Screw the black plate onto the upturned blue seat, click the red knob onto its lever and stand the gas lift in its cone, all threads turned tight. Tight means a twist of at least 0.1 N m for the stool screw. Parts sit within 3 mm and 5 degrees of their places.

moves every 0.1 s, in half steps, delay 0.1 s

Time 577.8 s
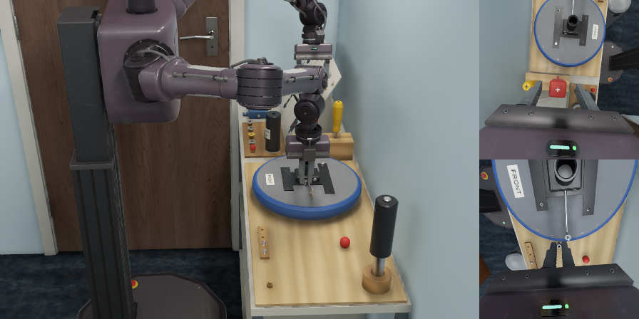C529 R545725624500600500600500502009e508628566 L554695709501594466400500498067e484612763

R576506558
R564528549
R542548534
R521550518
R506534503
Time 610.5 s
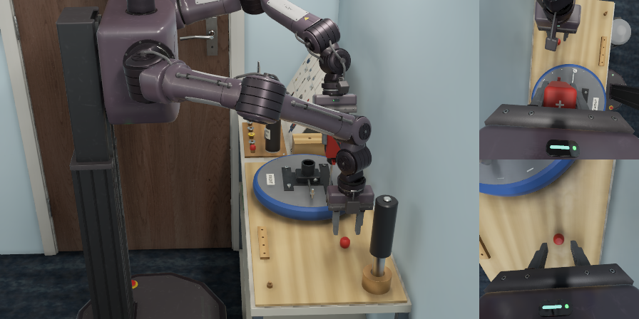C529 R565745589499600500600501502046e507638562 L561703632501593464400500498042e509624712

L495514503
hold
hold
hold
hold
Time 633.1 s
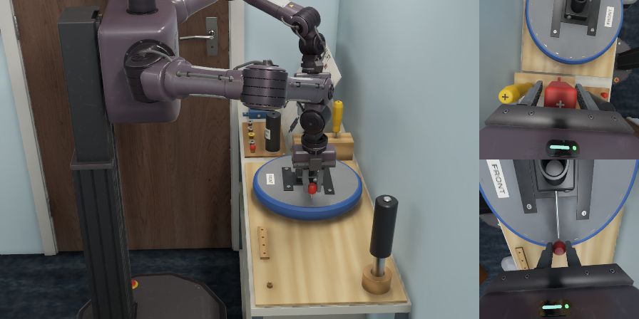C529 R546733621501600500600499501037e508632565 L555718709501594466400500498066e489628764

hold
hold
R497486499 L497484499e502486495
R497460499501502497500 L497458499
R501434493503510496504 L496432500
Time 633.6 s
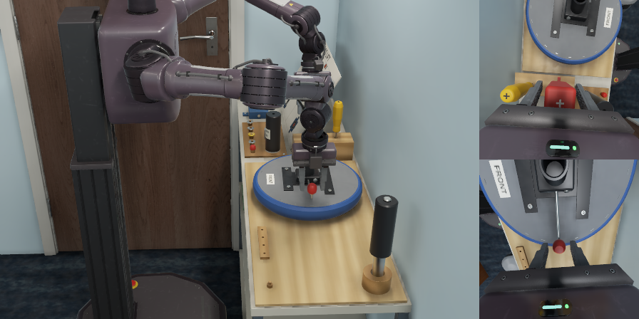C529 R546729621501600500600499501043e507630564 L555715709501594466400500498066e489625764

R507418480505524497500 L493418499
R514416464509534495508e467464466 L481414499
R521422452510536494500e462460464 L460414497
R525430442508536493511e459466463 L442424498
R528436436508536493500 L436438499
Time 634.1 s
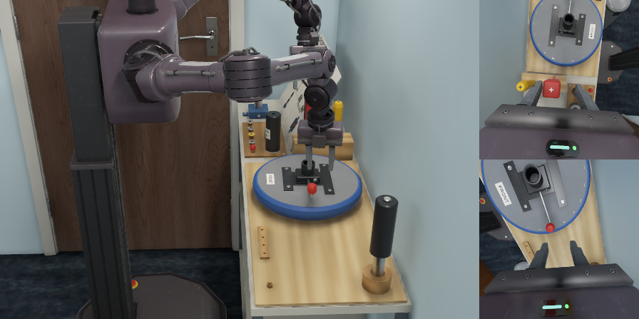C529 R551708611507600506596495471043e497621553 L547692708501594466400501498066e480617769

R533440431508536493515 L449456499
R535446428509538495500 L469476499
R536452425509536495503e472490479 L486490499
R538456424508536493500e474490482
R537456422508536493504e478496485
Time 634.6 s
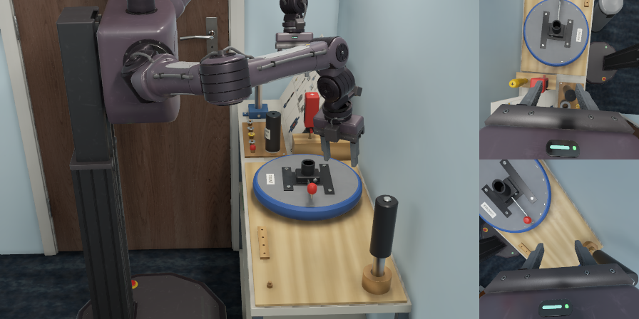C529 R561693591516598511580494440061e487619545 L540686708501594466400500498066e475616772

R533460420508536493500
R535462419508536493503
R538468417508536493500
R540474416508536493504
R540482416508538493500
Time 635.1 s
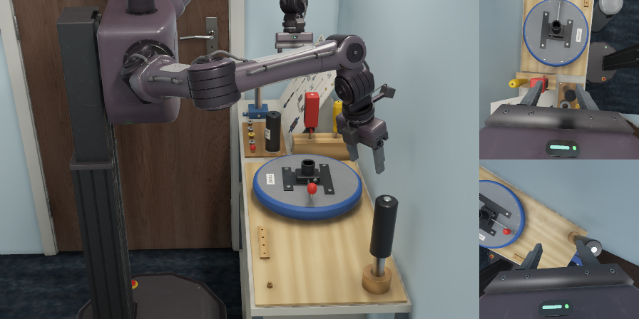C529 R572684568525596512554496416072e483620541 L540686708501594466400500498066e475616772

R537496419508536493503
R532514427506534494500e509506504
R523522446504526495500e506504503
R510520474503516496500e504512500
R501516493501508497500e502508499
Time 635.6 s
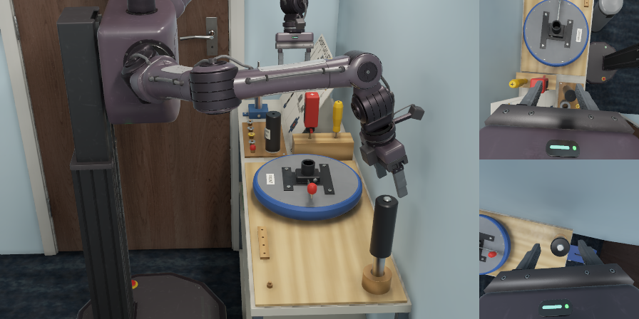C529 R580687551532594509529500404075e483623541 L540686708501594466400500498066e475616772

Re503504501
hold
hold
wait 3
R498496505 L497500504
L498500505
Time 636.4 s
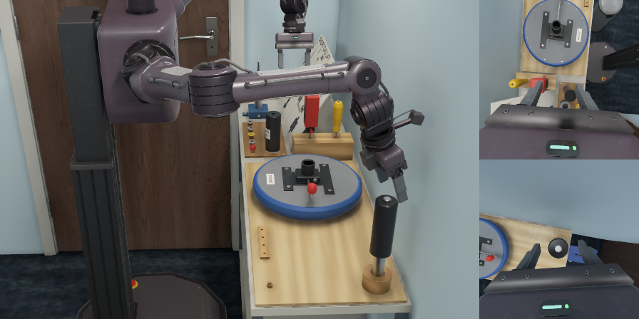C529 R580689551533594509528499404075e483623540 L540686708501594466400500498066e475616772

R497498504
hold
hold
R497520502
R497542502502502499500
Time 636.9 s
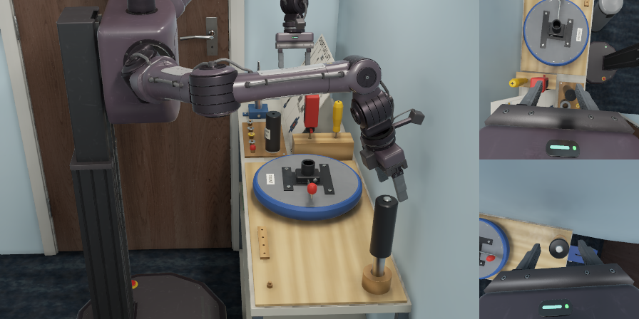C529 R581689551533594509528499404075e483624540 L540686709501594466400500498066e475616772

R495556503
R497560502
R497562502
R495556503
R495538503
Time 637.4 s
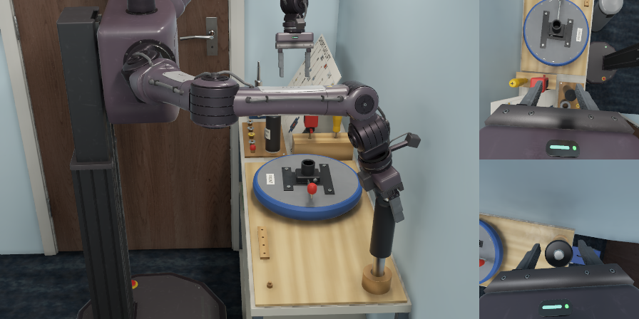C529 R580705552533594509527500404075e483630539 L540686709501594466400500498066e475616772

R497518502
R497506502
hold
hold
R498498501500500500460 L498498501
R498498501500500500460
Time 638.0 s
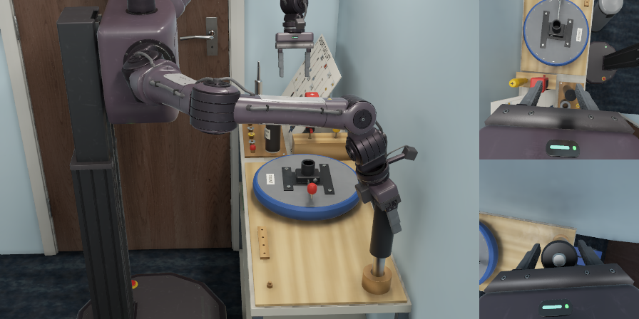C529 R580710552533594509527500404075e483631539 L540686709501594466400500498066e475616772

R498498501500500500460
hold
R497496502500500500460
R497496502500500500460
R497494502500500500490
R497484502500500500490e506488506
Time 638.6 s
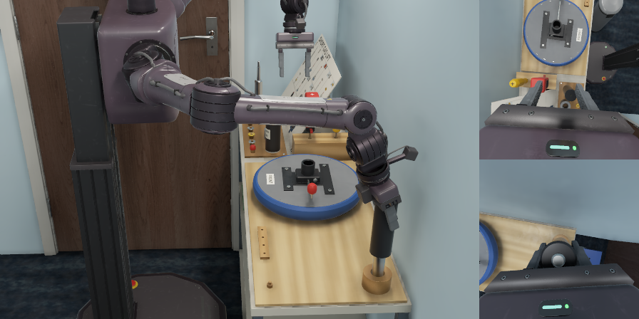C529 R580710552533594510527500404049e483631539 L540686708501594466400500498066e475616772

R497472502500500500490
R497456504
R497450504
R497444504
R495446507
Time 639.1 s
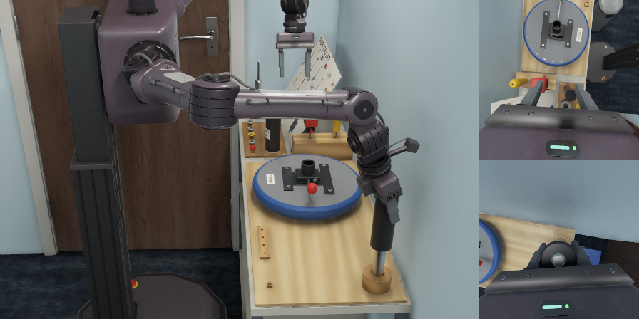C529 R580702552533594510527500404049e483628539 L540686708501594466400500498066e475616772

R486448540499494498500
R477448573499486498500
R471450592502484499500
R467458596502484499500e504482507
R468462598500484500500e508480509
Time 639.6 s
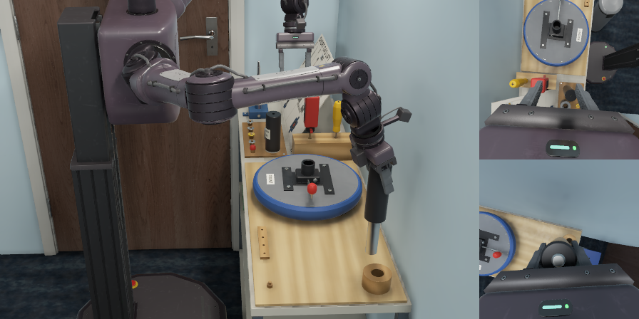C529 R575690567532594513536500407049e481624539 L540686708501594466400500498066e475616772

R470464597500484500500e514484513
R470468597500484500500e519482517
R467470596500484500500e520480519
R468468598500484500500e521480521
R468468598500484500500e525480525
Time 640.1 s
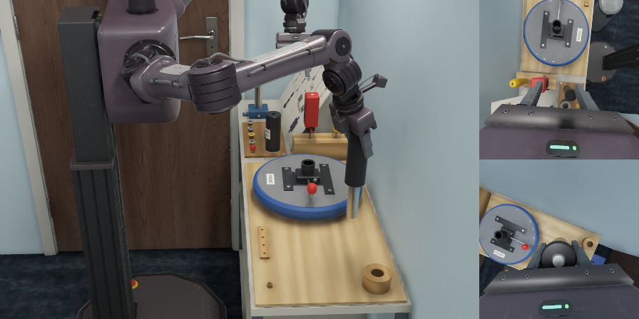C529 R567683593530594517550500413049e484620542 L540686708501594466400500498066e475616772

R468470598500482500500e528478530
R468474598499482498500e529478532
R468476598502484499500e531480535
R468476598502484499500e532476541
R467478596500484500500e535476547
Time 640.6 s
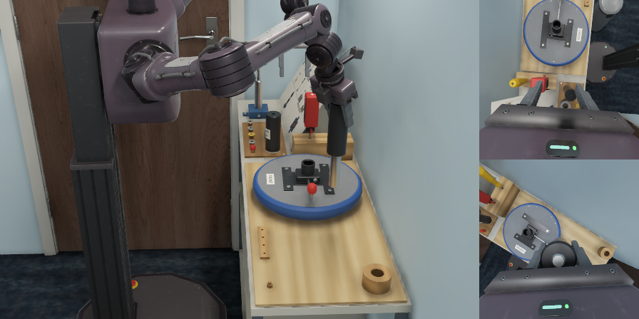C529 R559677620527594522563501422049e491614551 L540686709501594466400500498066e475616772

R467480596500484500500e536478551
R467486596500484500500e535480554
R467492596500484500500e534482557
R471500587502486499500e532490553
R475510569502488499500e528498546
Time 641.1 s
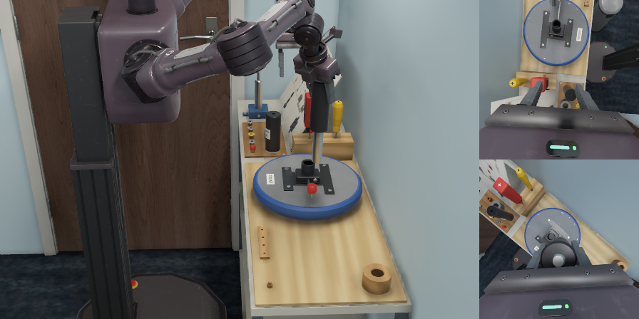C529 R551675647523594526574500433049e500609565 L540686709501594466400500498066e475616772

R484512541500492500500e519502530
R492512514500496500500e511504515
hold
hold
hold
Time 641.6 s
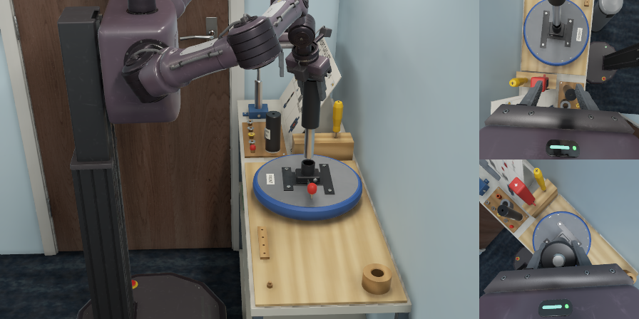C529 R548679655522594527577500436049e503610568 L540686709501594466400500498066e475616772

R496494497
hold
R497494499
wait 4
R496494497
R495494496
hold
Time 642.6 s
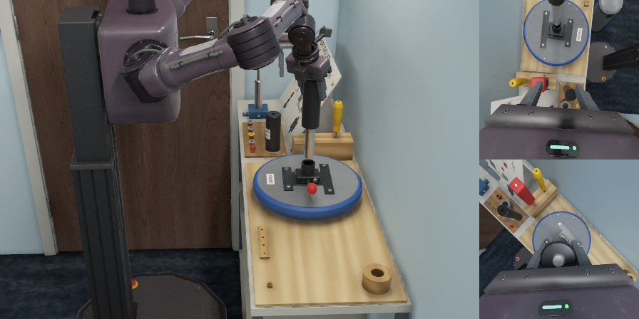C529 R548679655522594527577500436049e503610568 L540686709501594466400500498066e475616772

R495494496
hold
hold
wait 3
R498500497
R498504497
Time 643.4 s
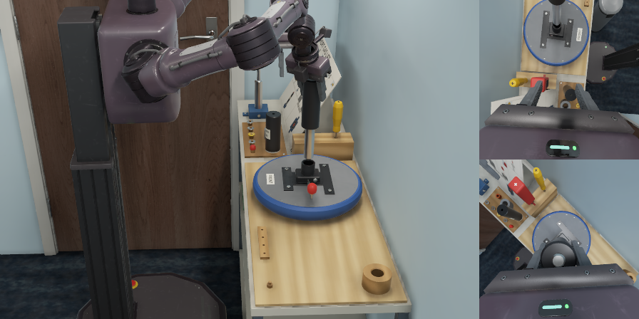C529 R548679655522594527577500436049e503610568 L540686709501594466400500498066e475616772

R495508496
R495512496
R495518496
R496524497
R496526497
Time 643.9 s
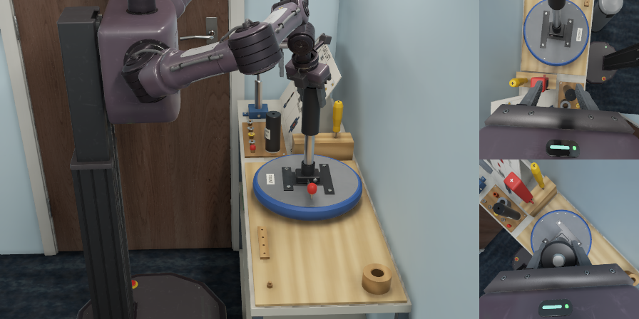C529 R548685654522594527577500436049e504613567 L540686709501594466400500498066e475616772

R496524497
R497518499
R496514497
R496508497
R496504497
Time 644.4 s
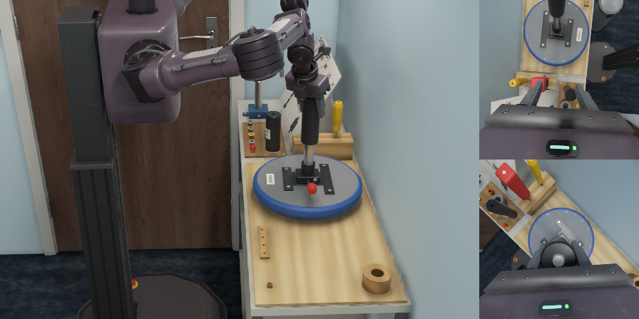C529 R548691654522594527577501436049e505616567 L540686709501594466400500498066e475616772

hold
hold
hold
R497504499500500500531
hold
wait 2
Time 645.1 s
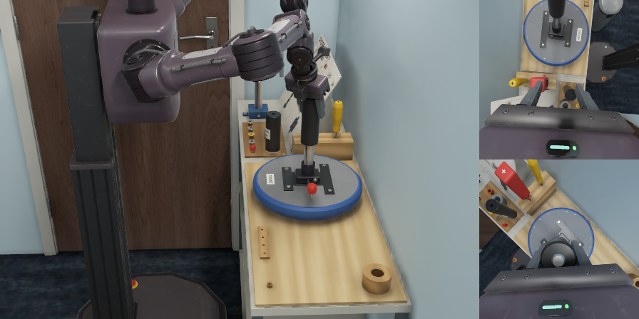C529 R548691654522594527577500436049e505616567 L540686709501594466400500498066e475616772

hold
hold
hold
hold
R496494497
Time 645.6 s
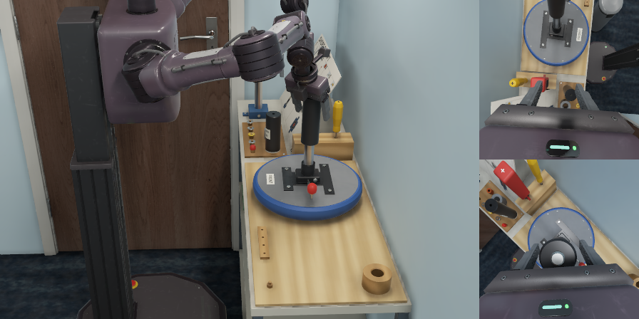C529 R548692654522594527577500436080e505616567 L540686709501594466400500498066e475616772

R492474491e491484496
R485450481
R475432472
R467426461
R456430447
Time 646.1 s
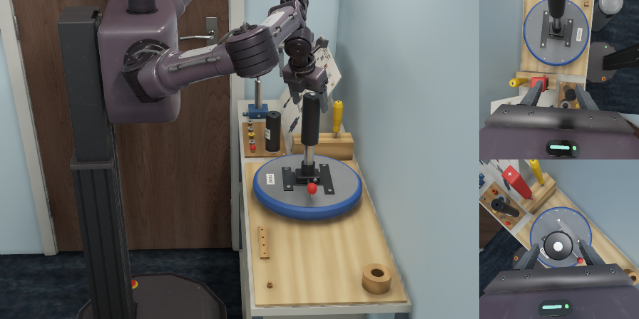C529 R544680650522594527577500436080e499611561 L540686709501594466400500498066e475616772

R445438435e440478446
R445450435e434476448
R453460444e440482458
R468476463e460490474
R483488482e478492489
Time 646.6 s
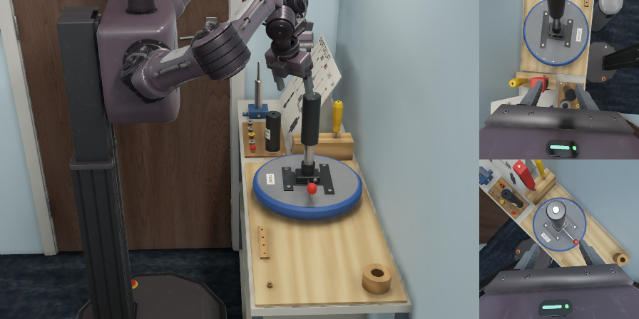C529 R532666634523594527577500436080e483607548 L540686709501594466400500498066e475616772

R492496493
hold
hold
R497498499
hold
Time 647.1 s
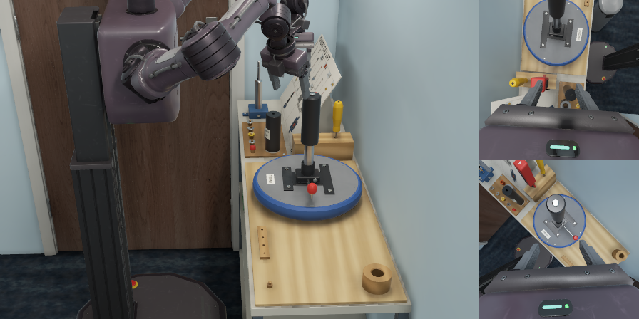C529 R531666633522594527577500436080e482606547 L540686709501594466400500498066e475616772

hold
hold
hold
hold
hold
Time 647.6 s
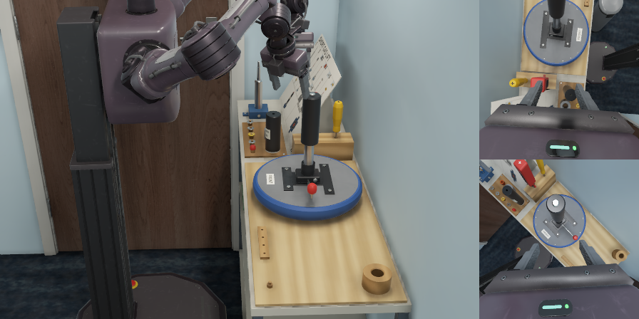C529 R531666633522594527577500436080e482606547 L540686709501594466400500498066e475616772

hold
hold
hold
hold
hold
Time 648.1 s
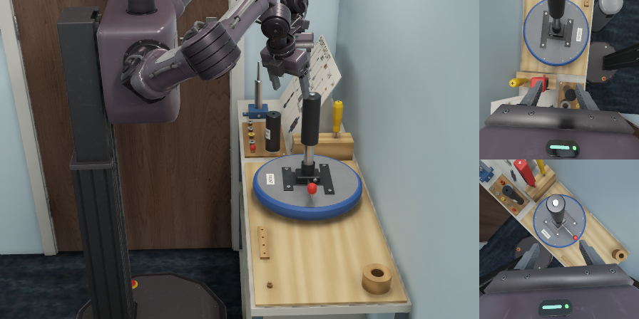C529 R531666633522594527577500436080e482606547 L540686709501594466400500498066e475616772

done
